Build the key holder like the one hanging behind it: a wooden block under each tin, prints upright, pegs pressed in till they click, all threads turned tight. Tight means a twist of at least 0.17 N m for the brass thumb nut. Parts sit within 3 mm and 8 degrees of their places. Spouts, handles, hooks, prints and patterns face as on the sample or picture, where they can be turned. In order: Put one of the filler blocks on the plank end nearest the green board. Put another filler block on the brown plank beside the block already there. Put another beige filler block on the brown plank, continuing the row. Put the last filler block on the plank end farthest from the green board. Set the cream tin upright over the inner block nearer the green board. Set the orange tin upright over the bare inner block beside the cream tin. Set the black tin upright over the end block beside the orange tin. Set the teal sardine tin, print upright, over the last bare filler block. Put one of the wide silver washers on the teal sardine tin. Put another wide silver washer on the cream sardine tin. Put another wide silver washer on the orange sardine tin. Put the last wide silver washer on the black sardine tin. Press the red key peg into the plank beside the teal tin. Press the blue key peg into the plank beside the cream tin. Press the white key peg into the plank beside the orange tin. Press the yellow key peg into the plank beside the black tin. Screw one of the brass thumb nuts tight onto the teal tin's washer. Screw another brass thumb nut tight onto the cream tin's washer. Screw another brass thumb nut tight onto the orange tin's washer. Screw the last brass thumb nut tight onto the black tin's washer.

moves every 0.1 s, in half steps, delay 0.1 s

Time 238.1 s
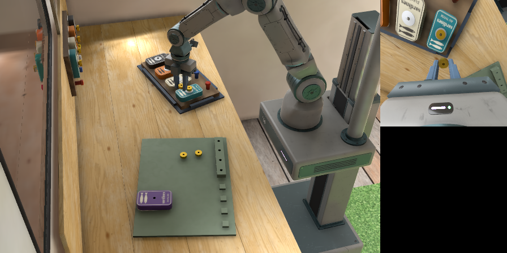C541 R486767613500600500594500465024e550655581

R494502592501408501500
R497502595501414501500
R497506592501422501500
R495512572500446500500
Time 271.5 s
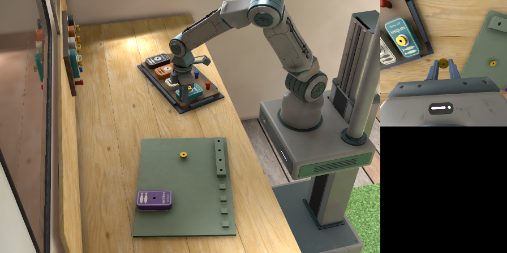C541 R487767597500600500545500411024e551656561

R476500614500418503500e444526567
R476500614500418503500e446530568
R473500613501418501500
R474500615501420501500
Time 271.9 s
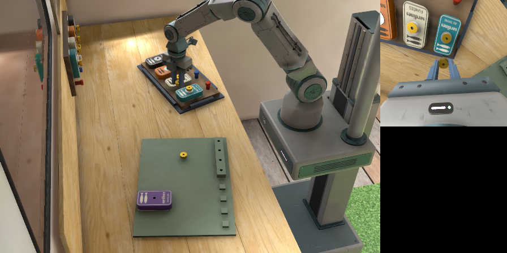C541 R481767620500600500587500450024e543660576

R475500612501424501500
R476500614501428501500
R475500612501432501500
R475504606501438501500
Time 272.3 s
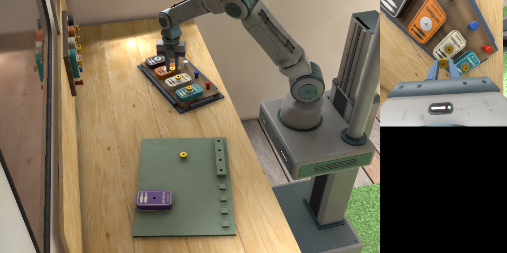C541 R475767643500600500600500499024e537666592

R477506597500448503500e461554567
R485512573499466501500
R491514546500482500500
R498510521
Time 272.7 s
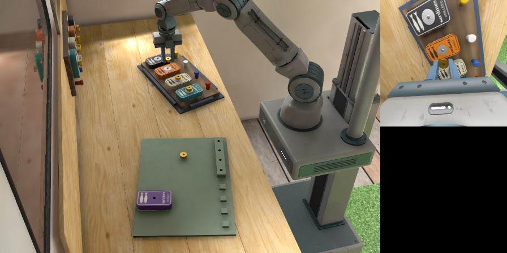C541 R471769659500600499597500526024e532673604

R501504507
hold
hold
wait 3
R501518504500500500506
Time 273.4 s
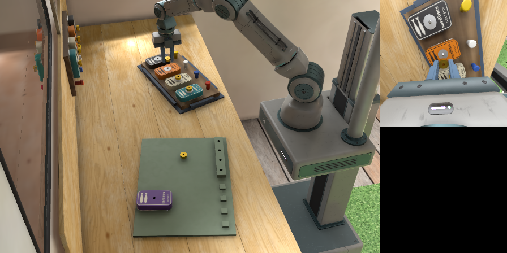C541 R471770660500600500596500526024e532674604

R500536508
R500542508
R501536504
R501526499
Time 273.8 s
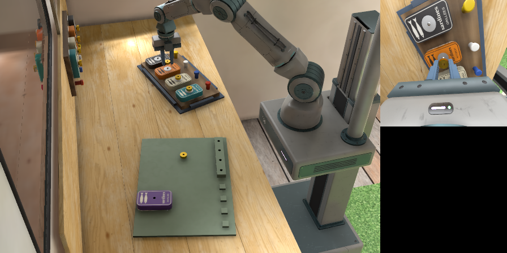C541 R471776661500600500597500526024e530677606

R501520499
R503512500
hold
R503502500501500501506
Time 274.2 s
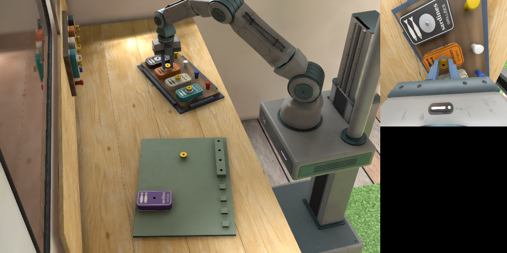C541 R471779661500600500596500526023e529678607

hold
hold
hold
R503502500500534500500
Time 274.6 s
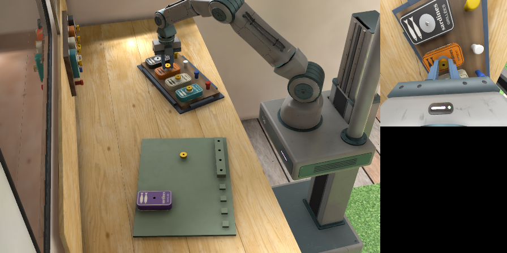C541 R471779661500600500596500526022e529678606

R503502500500570500500
R503502500499598499500e467528473
R503502500499612499500
R503502500499620499500
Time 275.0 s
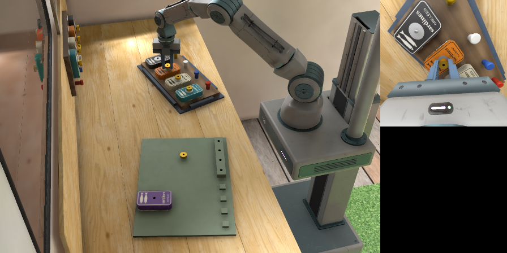C541 R471779661500600500597500476022e526680602

R503502500500624500500
R504502499499624499500e466534469
R504502499499622499500
R504502499499622499500
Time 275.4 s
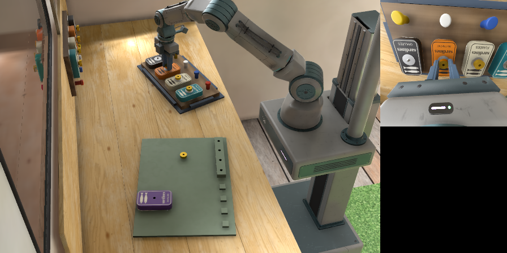C541 R470779661499600500544500410022e521684597

R506504497499622499500
R504504496497624497500e470542473
R504504496497624497500
R506504495497622497500
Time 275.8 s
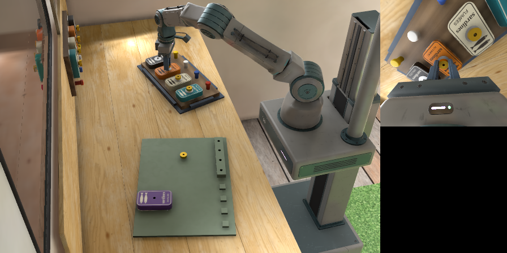C541 R470779662499600500460500408022e518689592

R506504495497622497500e474540480
R505504493496622498500e473544479
R503504492497622497500
R503504492499622499500
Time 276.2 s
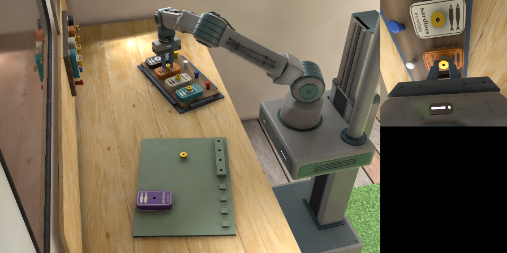C541 R471779662499600501404500471022e514694588

R500504492497622500500
R500504492497622500500e479542486
R502502493497622500500
R502502493497622500500
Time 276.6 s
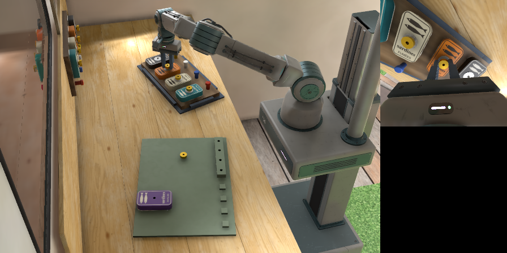C541 R471779662500600501415499553022e511699585

R500502492497624500500e483538491
R499502493497624500500
R500502494497620500500
R500502494497602500500e487534495
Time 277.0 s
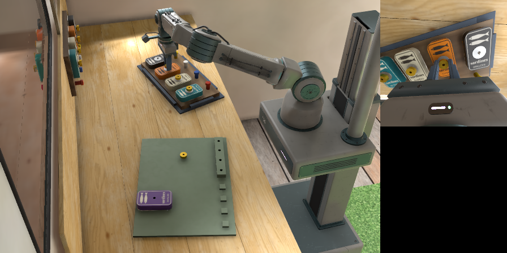C541 R471779662500600501486499599022e509704583

R500502494497580500500
R500502494497548500500
R500502494497518500512
hold
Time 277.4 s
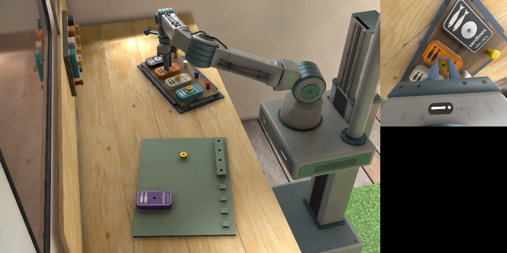C541 R471779662500600501534499594022e508707582

R500502497
R504502502500500500500
R504502502500494500500
R503502500500466500500
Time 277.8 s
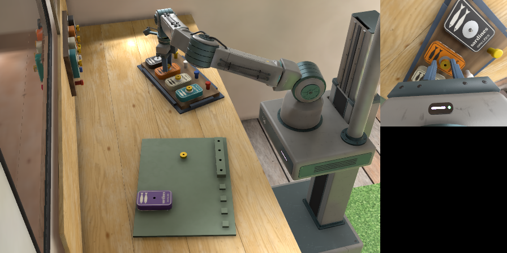C541 R471779661500600500534500594034e508707582

R503500503500434500500
R503500503500404503500e502494509
R503500500500388503500
R501502499501380501500
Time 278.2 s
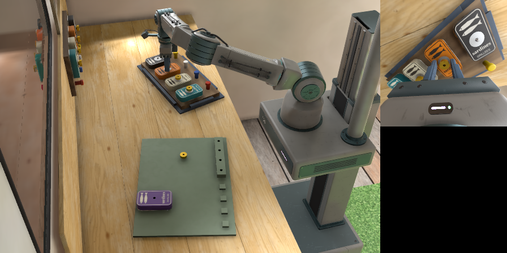C541 R471779661499600500484500599034e509703583

R501500499501378501500e505488509
R503500500501378501500
R503502500500378500500
R503500500500378500500e508486517
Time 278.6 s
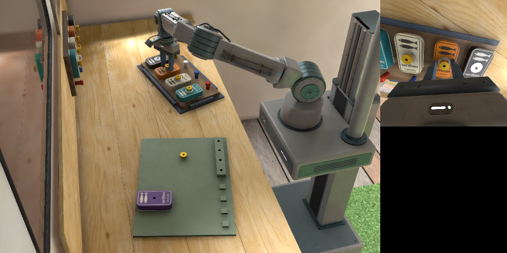C541 R471779661500600500415500552034e512698585

R503500500499378501500
R503500500500378503500e508488515
R501500501500378503500
R501502499501378501500
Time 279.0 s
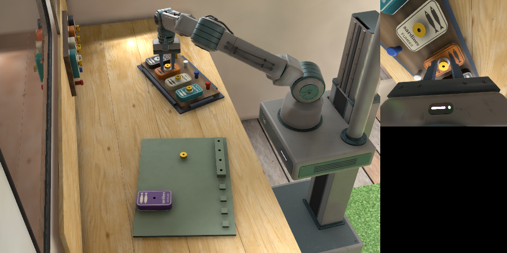C541 R471779661500600500405500470034e515693589

R503500500501378501500e508488517
R504500502501378501500
R503500500501378501500
R503500500500378500500
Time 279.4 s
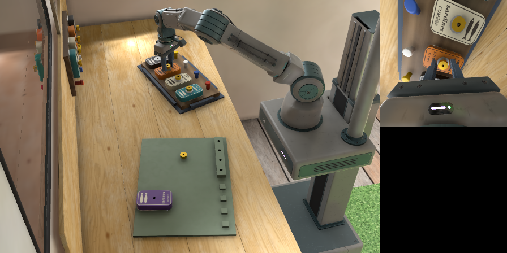C541 R471779661500600500461500408034e518687593

R503500500500378500500e509494522
R501500501501378501500
R503502500501378501500
R504500502501378501500e510496523
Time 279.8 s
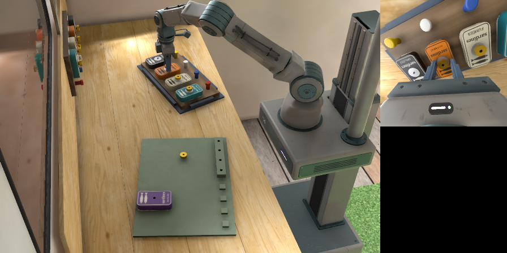C541 R470779661500600500544500410034e522683598

R504502502500382500500
R503500500500398500500
R503500500500420500500
R503500500500454500500
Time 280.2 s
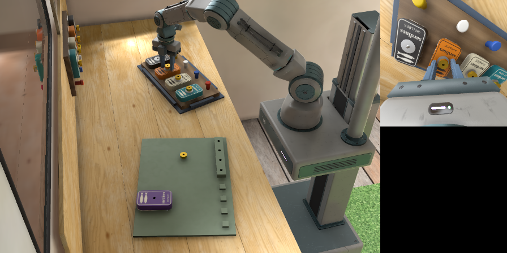C541 R471779661500600500594500467034e526680603

R503502500500482500500
R501502499
hold
R503500500499500501496
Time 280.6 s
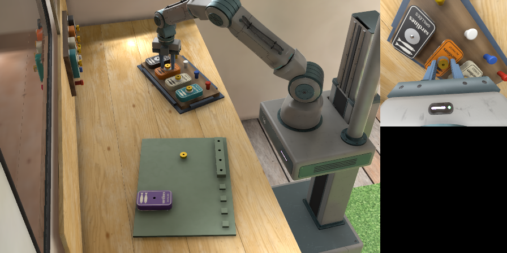C541 R471779661500600500598500480034e526680603

hold
R503500500500500500496
hold
R501502499501502501496
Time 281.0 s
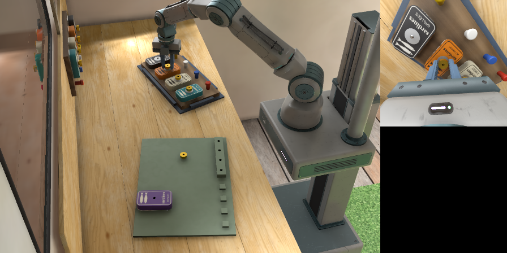C541 R471779661500600500598500481026e527680603

hold
R503502500500500500496
hold
R503502500500504500500
